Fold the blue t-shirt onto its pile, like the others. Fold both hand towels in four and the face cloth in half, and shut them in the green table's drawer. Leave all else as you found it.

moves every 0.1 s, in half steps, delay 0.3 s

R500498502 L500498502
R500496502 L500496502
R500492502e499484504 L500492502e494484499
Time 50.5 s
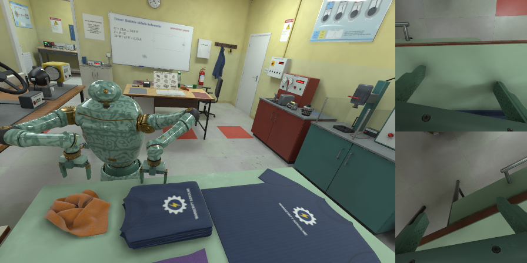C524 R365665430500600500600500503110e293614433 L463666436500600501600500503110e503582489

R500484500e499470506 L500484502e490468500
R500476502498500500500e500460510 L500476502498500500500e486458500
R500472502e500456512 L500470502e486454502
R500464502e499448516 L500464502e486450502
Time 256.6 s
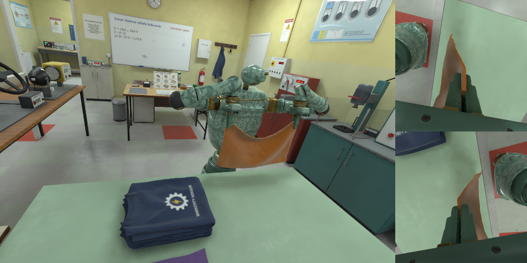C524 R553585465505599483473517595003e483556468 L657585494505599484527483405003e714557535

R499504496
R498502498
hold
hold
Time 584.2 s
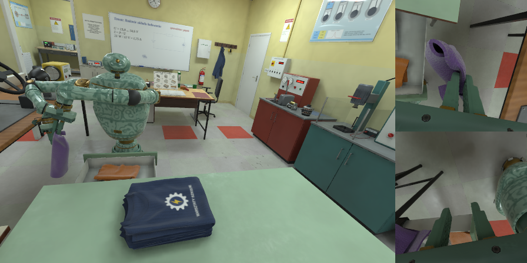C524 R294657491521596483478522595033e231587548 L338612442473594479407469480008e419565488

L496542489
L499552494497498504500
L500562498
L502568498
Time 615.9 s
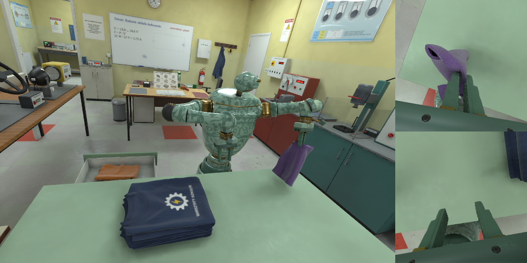C524 R553624446512599491404509472045e476572466 L659599469505597475410493456008e703554538

R498498502498500502500 L407498454499504506500
L416498457499506506500
L422498458499506506500
R500500502 L428500461499504506500
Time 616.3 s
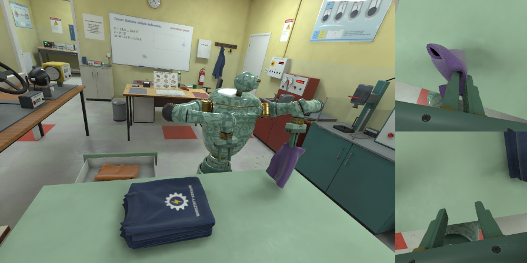C524 R552624446512599491404509472045e476572466 L641599460502597476409492458008e693551522

R498500502 L433498464499504506500
L441498467501504506500
L445498468501506506500
R500500502500500502500 L450498471499506506500
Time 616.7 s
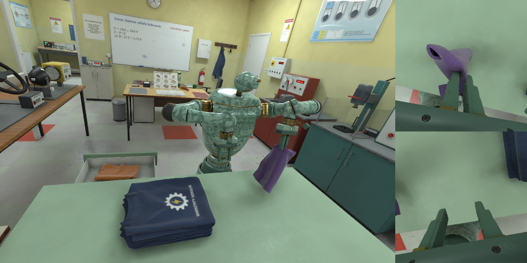C524 R552624446511599490404508472045e476572466 L622600450497597476408488462008e679551507

L456500474499504506500
L461500479499504506500
R500498502498500500500 L465498480499504506500
L470498483499504504500
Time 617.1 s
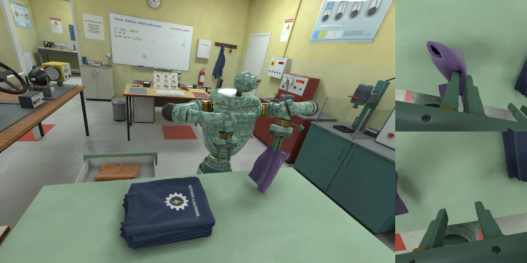C524 R552624446510599490404507472045e476572466 L612599444493597477408485465008e672552502

L474498485501504504500
L478498486501504506500
R498500502500502502500 L482498489499506506500
L485498491499506506500
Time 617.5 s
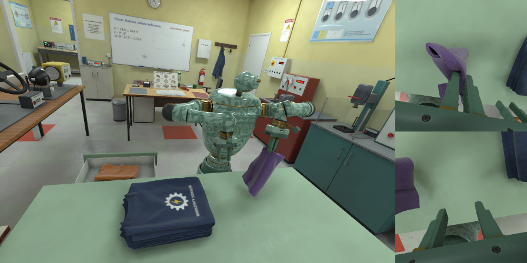C524 R552624446510599489404507472045e476572466 L605599440489597478407482467008e666553498

L489498494501504504500
L490500496501504504500
L494502499499504506500
L504508503499504506500
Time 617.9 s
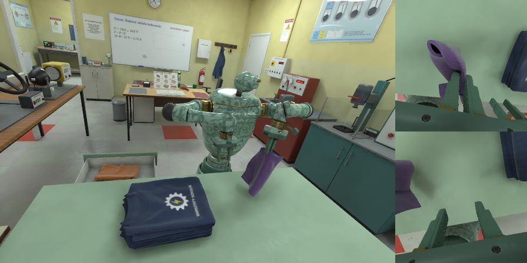C524 R551624447509599488404506473045e476572466 L601599437485597479407479471008e663555496

L513516504499502504500
L523532508499500504500
L531542509499500504500
L523528508
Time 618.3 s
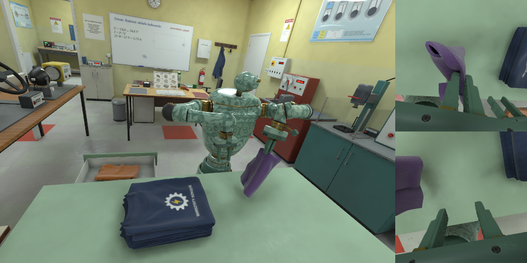C524 R551624447509599488404506473045e476572466 L600600436481596480407476473008e664557496

L510510504
hold
hold
L502502502
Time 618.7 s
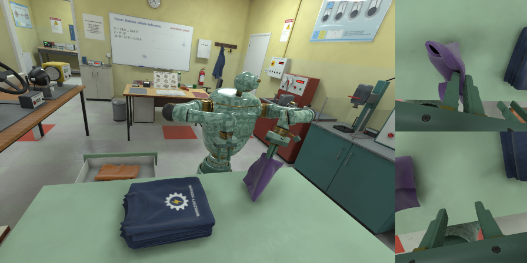C524 R552624447509599489404506473045e476572466 L605607438478595479407473474008e670562497

L515516507
L531534511500500502500
R504500501 L540540513
R507502497 L541538511500500502500
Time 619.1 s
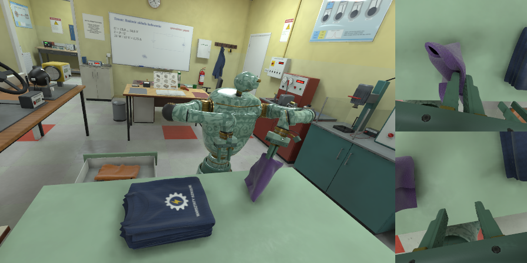C524 R552624447509599488404506473045e476572466 L605608438478595479407473474008e671562498

R509504495 L540534513500500502500
R509506495 L540532513
R513508494 L542534513
R513508494 L540534513500500502500
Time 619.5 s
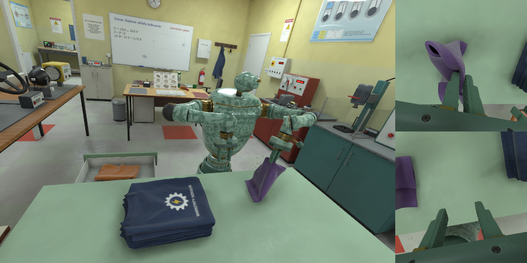C524 R552625446509599488404506473045e476572465 L612615440477595479408472474008e678567501

R515508496 L540534513
R517508497 L540534513
R519510497 L542534513
R523512496 L541534511
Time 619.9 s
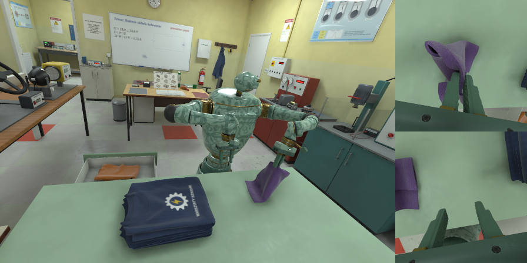C524 R555626445509599489404506473045e479573464 L621623443476595479408471474008e685571506

R527514497 L540534513
R529516497502500498500 L540536513
R531516499 L540534513e522510526
R533516499 L540534513
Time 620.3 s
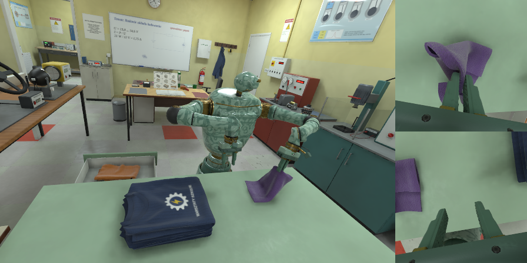C524 R559629444509599489404506473045e483574462 L630630445476595479408471474008e691576511

R532516501 L538534513
R532516501500500498500 L538538513
R532516501 L538538513500500498500
R532518503503500496500 L539538511501500496500
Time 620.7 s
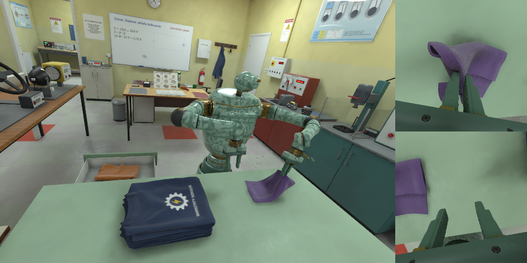C524 R565632443509599490404506473045e489576459 L638638447476595479408471474008e695579516

R534518504 L538538513
R536518504503498496500 L536538512501500496500
R536520504 L537540510
R536522504500500498500 L535542510501500496500
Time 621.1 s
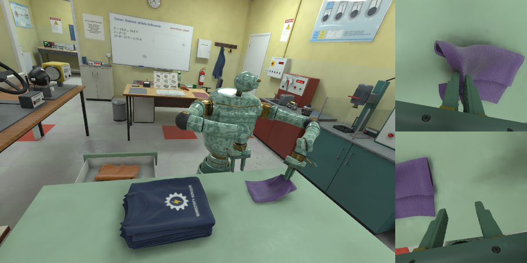C524 R572636443511599491404508473045e495578457 L646646450477595479408472474008e699583521

R535522506501500496500 L531544511501500496500
R533522508501500494500 L529544511501500494500
R527520509501500494500 L521536506
R521516508501500494500 L515526505501500496500
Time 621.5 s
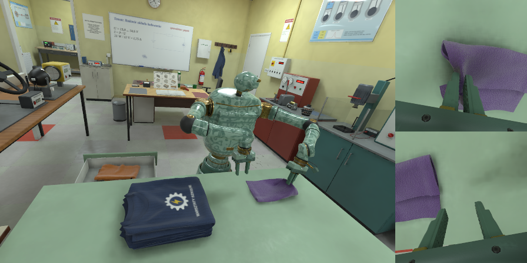C524 R581642444512599492404510473045e503583455 L655656452479596480407474474008e701587525

L508514503
R502502502
R500500502500500500500 L500500502
hold
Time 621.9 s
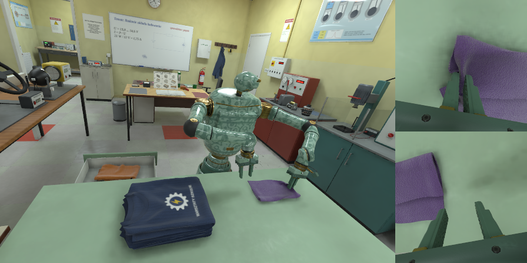C524 R586645445516598493405514473045e506586454 L659663453482596481406477474008e701589525

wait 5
L504500503501500496504
L508500503501500494510
L508500503501500494500
L506500503501500494509
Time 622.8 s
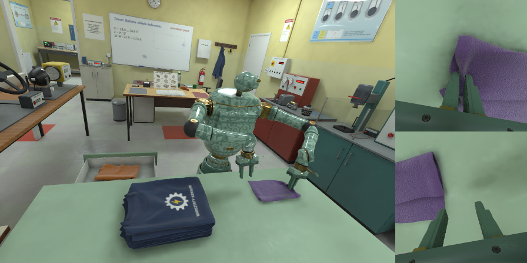C524 R586646446516598494405514473045e506586454 L659663453482596481406477474008e701589526

L506498503501500494500
L506498501501500494509
L508498501503500494500
L508498503503500494500
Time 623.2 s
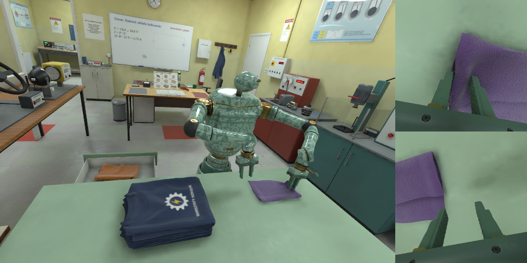C524 R586646446516598494405514473045e506586454 L661664454486597481405481473027e701589525

hold
hold
hold
L506492503500500498503
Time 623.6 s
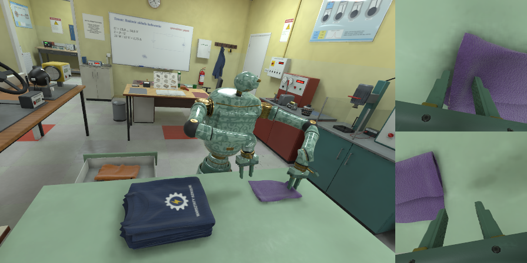C524 R586646446516598494405514473045e506586454 L662663454490598483405486473036e701588524

L509482506501500496509
L512470512501500494500
L509464518501500494500
L506462521501500494500
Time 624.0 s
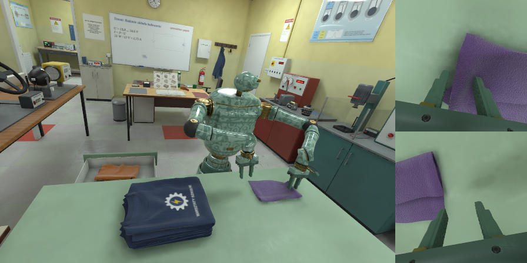C524 R586646446516598494405514473045e506586454 L663662455491598483405487473045e701587525

L500464524503500494500
L495464528
L491466531503500496500
L489472527501500496500
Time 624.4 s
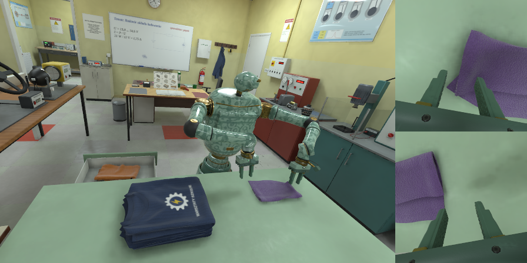C524 R586646446516598494405514473045e506586454 L665655458496599484404491473045e703583527

L490482521501500496500
L494490511
hold
hold
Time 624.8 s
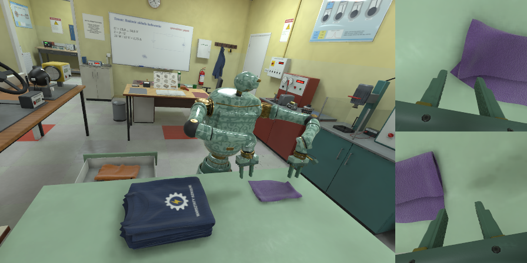C524 R586646446516598494405514473045e506586454 L663649464498599484404494473045e704579530

hold
R503500505 L504506501502506498500
R509504510500502502500 L512512500502512498497
R515508517 L521518497504518499500e499496496
R521510520501502504500 L527522497505522497500e499496496
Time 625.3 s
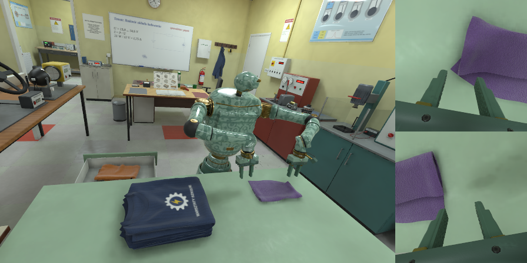C524 R586646446516598494405514473045e506586454 L663648465499599485404495473045e704579531

R521510522501504504500 L527522497505524495500
R521510522499504504500 L525522498505526495500
R521512522499502504500 L520522499505526495500
R521512520501502504500 L516522499507526497497
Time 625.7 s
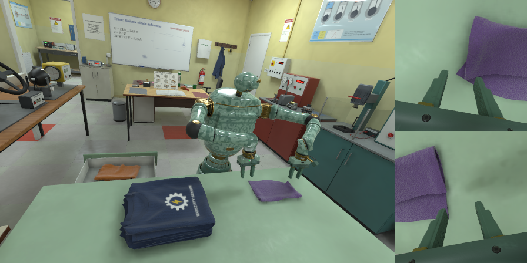C524 R589647448514599494404512474045e510587454 L667652464499599488401497485042e704578530

R521514520501504504500 L513520498507526497497
R521514518499504504500 L508518501505524495500
R523514520499504504500 L504518503503516496500
R525516521 L500518500
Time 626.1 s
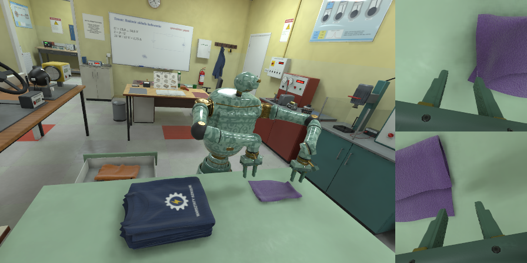C524 R594650453511599494403509476045e516588454 L671657464500600493400500504040e703579528

R525518521502502502500 L498518500
R523518520501504504500 L498518502
R518514515 L500512502
R510512510500502502500 L498506502
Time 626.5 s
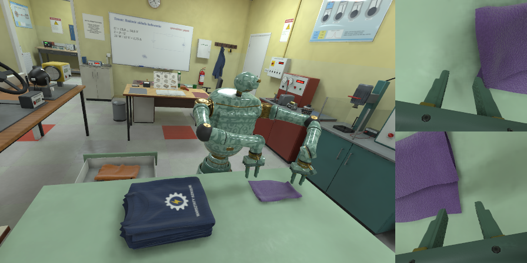C524 R599653457508599493402507479045e523590454 L673661464501600495401502516039e702581527

R504512503 L489502502
R500510500 L479500503
R498508500 L471498505
R500506502 L464498508
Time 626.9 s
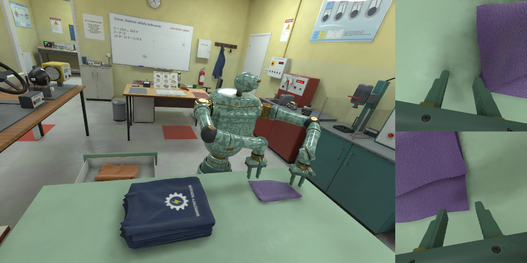C524 R603657460506600494402504481045e529592455 L672664464501600495401502516039e702582526

R500504502 L466498508
R500502502 L473498505
L485500504
L494500501
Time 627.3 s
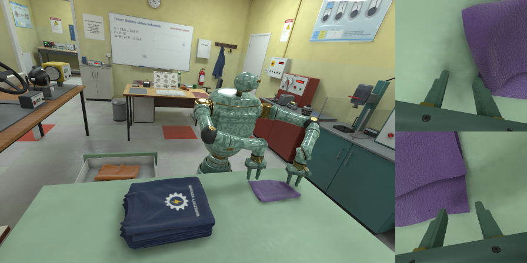C524 R603659459505600494402504481045e529593455 L667664465501600495401502515039e701582524

hold
hold
R502506498500504500500 L506492501500500500503
R503516496500506500500 L514484500500500500506
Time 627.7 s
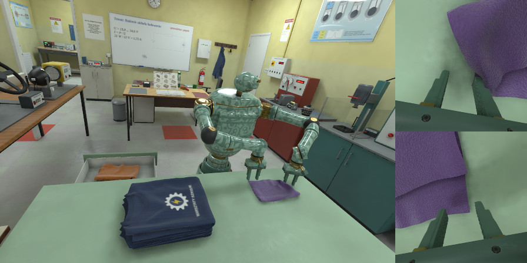C524 R603659460506600494402504481045e529593455 L663664465501600495401502516039e701583523

R505522497502508500500 L524476500500498500500
R503522496502510500500 L528470501500494502500
R502518498500508500500 L528464503497484506500
R500514500 L526464504496474510500
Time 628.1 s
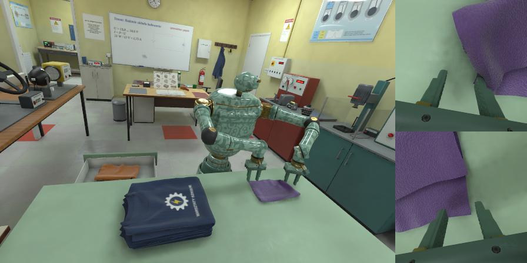C524 R603662459505600494401504484045e530594455 L665662465501600495401502515045e701582524

R500512502 L523462506496470511500
R500510502 L523460508498468512500
R500506500 L520460512498466512500
R500504500 L518462513496468511500
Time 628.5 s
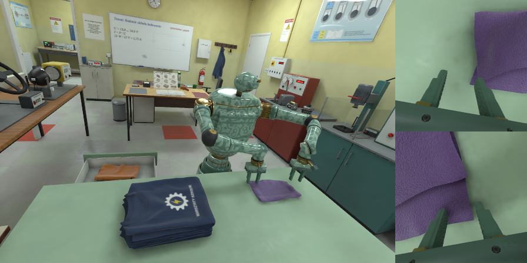C524 R604665459505600494401504488045e530597456 L671655465497600493400497502045e704580530

R500504502 L514468513496474510500
L509474510499482508500
R498504500 L503486505499490504500
hold
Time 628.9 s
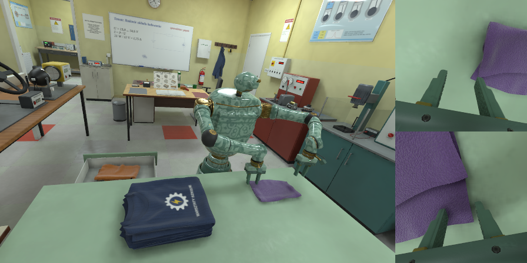C524 R604666459505600494401504488044e530598456 L675647468491599489403488479045e708578538

hold
L500500500
R500504500500500500495
R502504500
R502504502500500502494
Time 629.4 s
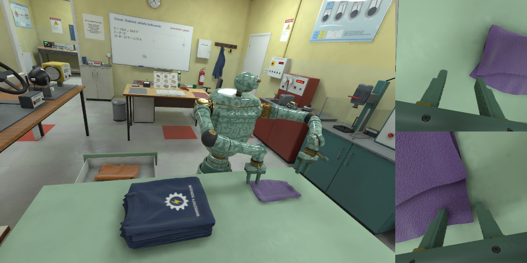C524 R604667459505600494401505488045e530598456 L676644469489599488405486473045e709578541

R504504503
R504504503500500500492
R504504501500500500500
R504504501500500502496
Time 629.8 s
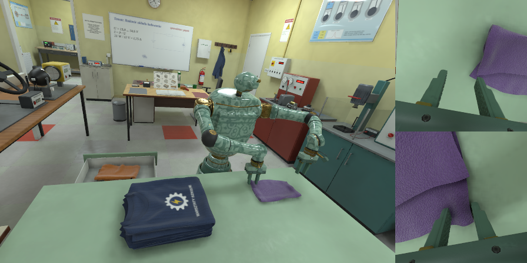C524 R604666459505600494401505488034e531598456 L676645469489599488405486473045e709578541

R506504501
R506504501500500500494
R504506501
R504506503500500500495
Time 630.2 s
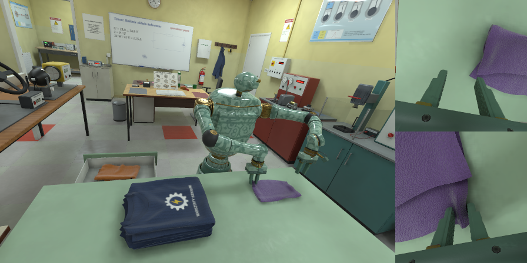C524 R605666459505600494401505488021e532598457 L676644469489599488405486473045e709578541

R504506503
R504506503500500502497
R506506501
hold
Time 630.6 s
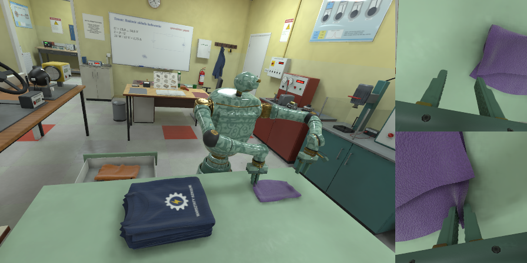C524 R606666459506600494401505488010e533598457 L676644469489599488405486473045e709578541

R504506501
R506506501
hold
hold
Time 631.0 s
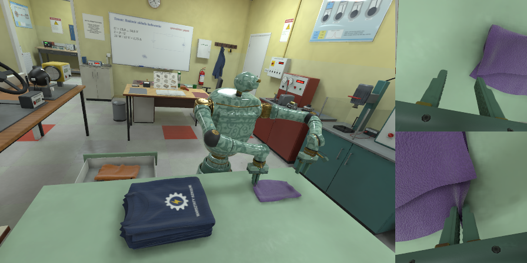C524 R607666459505600494401505488006e534598457 L676644469489599488405486473045e709578541

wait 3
R499494504502498500500
R501480506502498498500
R503462509504496499500
R504448513504494499500
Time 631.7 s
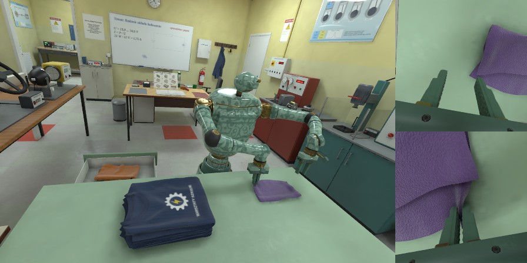C524 R608666459505600494401505488006e535598457 L676644469489599488405486473045e709578541

R507442515507494497500
R509444516507494497500
R509444516507494497500
R509446518507494497500
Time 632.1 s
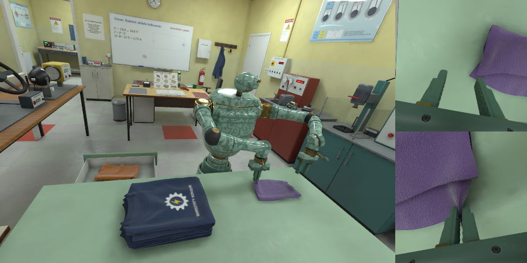C524 R609659461506600497401506485006e534594456 L676644469489599488405486473045e709578541

R511446518507494497500
R515448521509494495500
R519446521509494495500
R519448521509494495500
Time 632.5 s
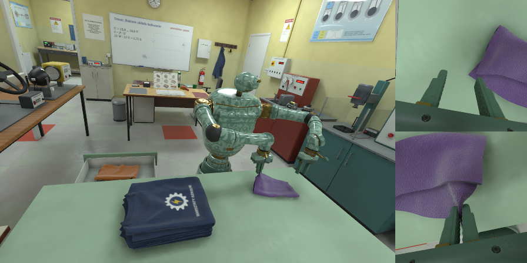C524 R611648464509600502402509482006e534589456 L676645469489599488405486473045e709578541

R522448524509494493500
R524450524509496493500
R524452524509496493500
R524452524507494493500
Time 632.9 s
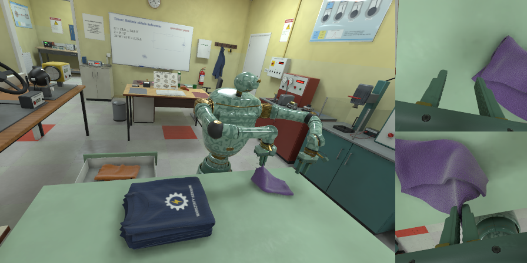C524 R614637468512599508403513478006e537584456 L676645469489599488405486473045e709578541

R526454525508494491500
R528456525508494491500
R525464521507496493500
R518474515505498495500
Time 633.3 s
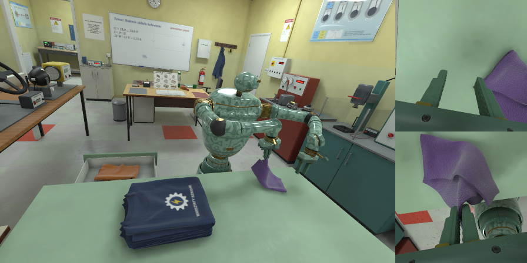C524 R620626473516598515405519475006e540580457 L676645469489599488405486473045e709578541

R509486510503498496500
hold
R500498502
hold
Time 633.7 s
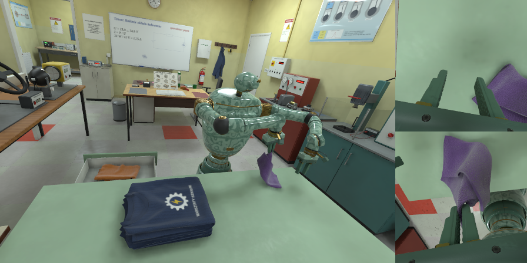C524 R625619477520596520407525474006e543578458 L676645469489599488405486473045e709578541

hold
hold
hold
hold
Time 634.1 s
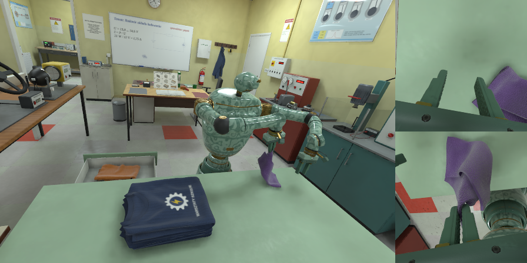C524 R625618478521596520407526473006e544578458 L676645469489599488405486473045e709578541

hold
hold
hold
hold
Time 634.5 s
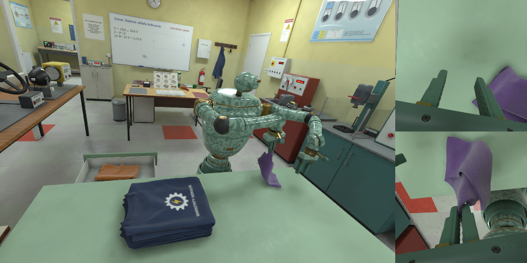C524 R625618478521596520407526473006e544578458 L676645469489599488405486473045e709578541

hold
hold
R498502502 L494498511500504498500
R495504505 L488500522501508496500
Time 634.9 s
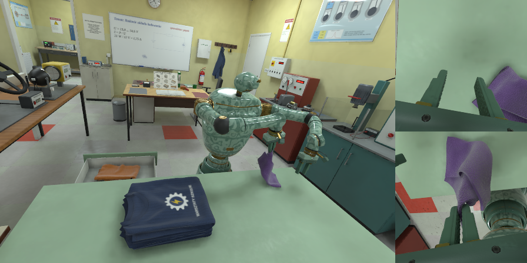C524 R625618478521596520407526473006e544578458 L676645469489599488405486473045e709578541

R490506509 L482500533501512496500
R488508510498500500500 L477502541501516496497
R486510510 L473504540501518494500
R486510510498502498500 L471508538501518494500e501494506
